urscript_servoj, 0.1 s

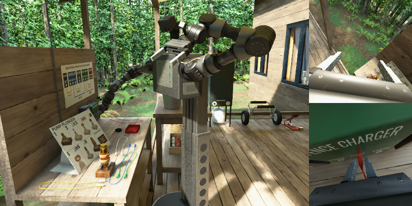R joints 13 81 -46 87 -26 -22 -67, 440 -696 929, 47 -27 -84, -51 -86 -1, 25. L joints 38 111 14 144 -74 1 -16, 390 471 1438, 86 11 -50, 21 -97 15, 110. Torso joints 885. Base. Camera 818 1272 1471, -42 -88 -23, -90 44 -3
servoj([0.2209, 1.4209, -0.7946, 1.5260, -0.4598, -0.3799, -1.1732]) # right
rq_move(196) # right
servoj([0.6678, 1.9377, 0.2418, 2.5113, -1.2990, 0.0199, -0.2723]) # left
rq_move(0) # left
set_torso([0.885])
set_base([0.000, 0.000, 0.0000])

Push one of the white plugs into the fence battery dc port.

servoj([0.2064, 1.4475, -0.7970, 1.5633, -0.4536, -0.3880, -1.1477]) # right
servoj([0.6707, 1.9365, 0.2407, 2.5119, -1.3009, 0.0209, -0.2727]) # left
